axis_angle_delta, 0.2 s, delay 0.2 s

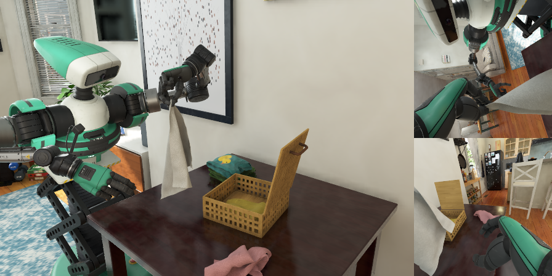R 521 -139 928, 7 70 -71, 100 0 10, 46, tips 15 16 125, 24 77 126, 6 77 126, -10 40 66, -22 39 59. L 509 65 1136, 48 -62 -62, 78 62 -1, 0, tips 13 -39 125, 25 -48 125, 7 -47 125, -10 -43 56, -22 -42 51. Camera 1264 -603 1352, -63 71 -32, 75 66 -3

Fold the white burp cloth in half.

right position: 0.0 0.0 0.0; gripper: 4.6; thumb: 0.0 0.0 -0.1; index: 0.1 0.0 0.0; middle: 0.0 0.0 0.0; ring: 0.0 0.0 0.0; little: 0.0 0.0 0.0
left position: -0.2 0.0 0.0; rotation: 0.03 -0.16 -0.99 3.9; thumb: 0.4 -2.1 -0.8; index: -0.4 0.8 -0.3; middle: -0.2 0.8 -0.4; ring: 0.0 0.0 0.0; little: 0.0 0.0 0.0
